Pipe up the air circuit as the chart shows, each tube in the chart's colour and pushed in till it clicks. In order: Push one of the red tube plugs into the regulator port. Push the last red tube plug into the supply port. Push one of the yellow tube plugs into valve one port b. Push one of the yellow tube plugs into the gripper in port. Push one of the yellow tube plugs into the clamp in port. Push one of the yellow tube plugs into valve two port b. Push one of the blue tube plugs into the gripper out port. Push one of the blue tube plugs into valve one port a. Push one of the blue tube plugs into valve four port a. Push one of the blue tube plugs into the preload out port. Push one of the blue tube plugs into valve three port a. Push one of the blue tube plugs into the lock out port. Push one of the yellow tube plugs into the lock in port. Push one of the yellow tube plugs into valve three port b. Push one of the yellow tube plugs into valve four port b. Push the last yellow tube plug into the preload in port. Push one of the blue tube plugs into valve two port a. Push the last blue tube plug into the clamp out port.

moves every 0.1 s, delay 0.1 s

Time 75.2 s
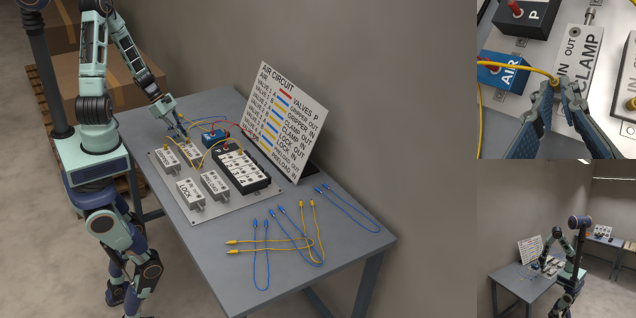C538 R446775644557577471448506415013e377641647

hold
R500500500
hold
R496495503499500501500
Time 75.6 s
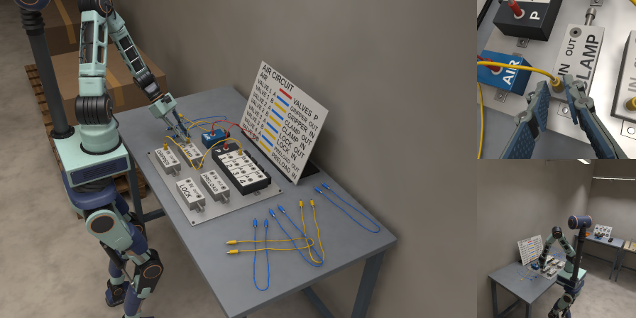C538 R446775645558576470448506415023e376641648

R488484508498500502500
R482477510497500502500
R480475511496500502500
R484474514497500502500
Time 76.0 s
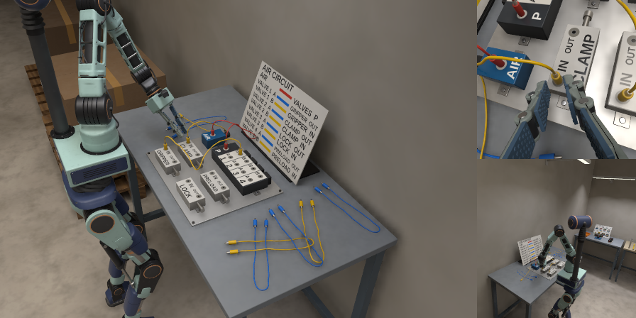C538 R439766648556577468448501414023e376635639

R491470519500501503500
R501468527504502508503
R513468538509504515500
R521471545513505520503
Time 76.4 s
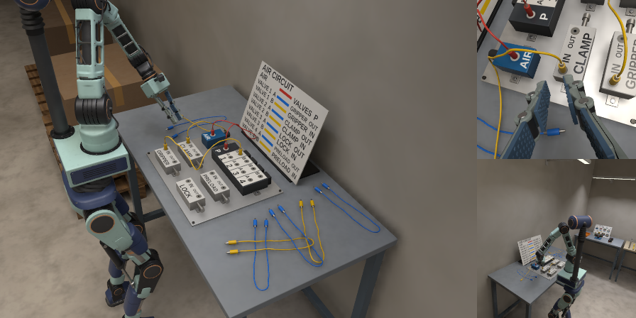C538 R439753660545584471446500416026e380629627

R524475549516506524500
R523481550517506525500
R524486554520506525500
R521495554521506525500
